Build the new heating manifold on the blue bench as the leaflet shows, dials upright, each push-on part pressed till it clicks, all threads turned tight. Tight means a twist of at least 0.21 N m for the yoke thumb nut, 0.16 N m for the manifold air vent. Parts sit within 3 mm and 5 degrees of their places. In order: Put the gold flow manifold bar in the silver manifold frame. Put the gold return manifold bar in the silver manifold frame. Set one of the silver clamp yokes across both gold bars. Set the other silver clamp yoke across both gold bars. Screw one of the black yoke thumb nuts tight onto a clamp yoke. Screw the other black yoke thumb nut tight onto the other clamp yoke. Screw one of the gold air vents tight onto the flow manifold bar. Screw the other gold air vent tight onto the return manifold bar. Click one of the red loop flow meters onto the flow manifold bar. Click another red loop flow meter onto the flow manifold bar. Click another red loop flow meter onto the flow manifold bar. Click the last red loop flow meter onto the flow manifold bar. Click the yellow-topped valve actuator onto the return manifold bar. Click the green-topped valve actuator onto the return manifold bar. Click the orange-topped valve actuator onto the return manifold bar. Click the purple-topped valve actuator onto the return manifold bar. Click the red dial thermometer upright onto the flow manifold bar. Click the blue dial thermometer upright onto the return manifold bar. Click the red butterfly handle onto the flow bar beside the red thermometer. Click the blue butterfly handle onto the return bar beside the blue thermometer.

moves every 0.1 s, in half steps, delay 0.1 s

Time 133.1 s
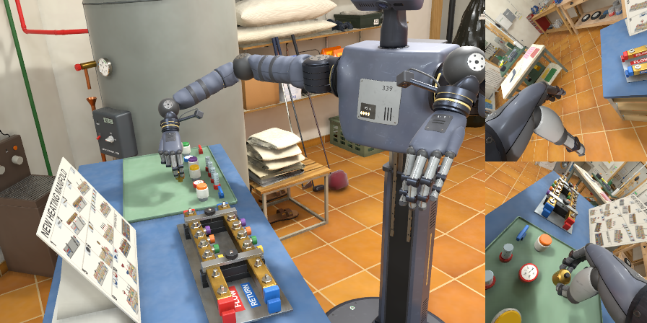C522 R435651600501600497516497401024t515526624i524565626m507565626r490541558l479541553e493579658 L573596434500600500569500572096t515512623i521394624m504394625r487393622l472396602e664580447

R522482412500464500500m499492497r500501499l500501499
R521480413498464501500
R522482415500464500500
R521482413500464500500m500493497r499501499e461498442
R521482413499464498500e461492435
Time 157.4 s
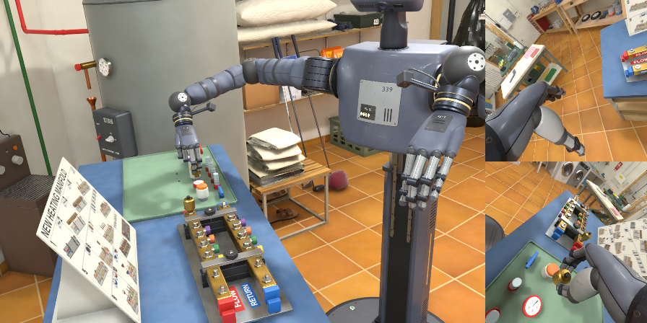C522 R451644593501600497527497404024t515527624i524566625m506565625r490543556l478542551e502584666 L573596434500600500569500572096t515512623i521394624m504394625r487393622l472396602e664581447

R541490420499462498500
R541492420500462500500
R541490420500462500500
R542490422500462500500
R543490419497462499500
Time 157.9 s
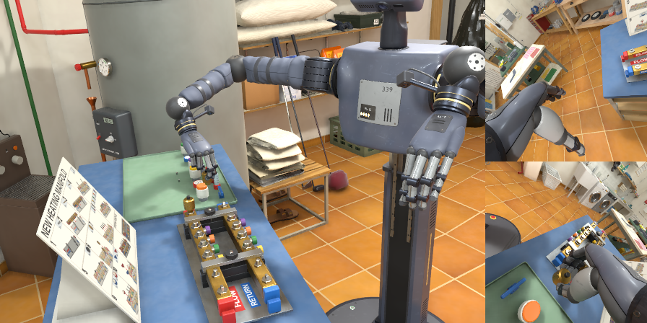C522 R462642571502600498560497420024t515527624i524566625m506565625r490543556l478542551e489579653 L573596434500600500569500572096t515512623i521394624m504394625r487393622l472396602e664581447

R541494420497462499500e456476426
R540496423500464500500e458470418
R536498427500466500500e465478421
R527508447500476500500
R515516470500486500500
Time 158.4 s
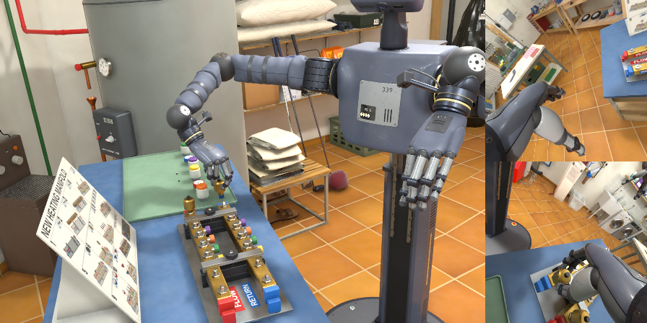C522 R473641550503600498583497445024t515527624i524566625m506565625r490543556l478542551e478573633 L573596433500600500569500572096t515512623i521394624m504394625r487393622l472396602e664581447

R506512490
R502504499497498499500
hold
hold
R502502499502500503500
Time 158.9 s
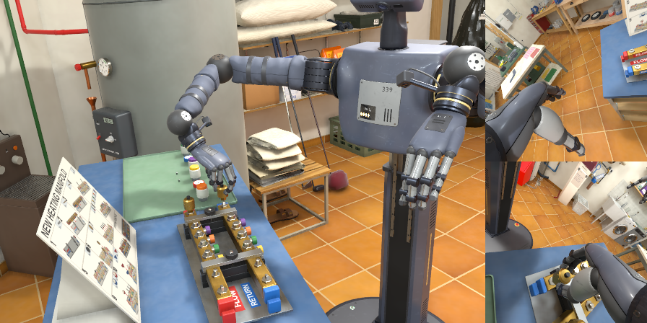C522 R474643548503600498585496448024t515527624i524566625m506565625r490543556l478542551e476573628 L573596434500600500569500572096t515512623i521394624m504394625r487393622l472396602e664581447

R503506498501500506500
R502510499
R500510500
R500510500
R500510500500506500500
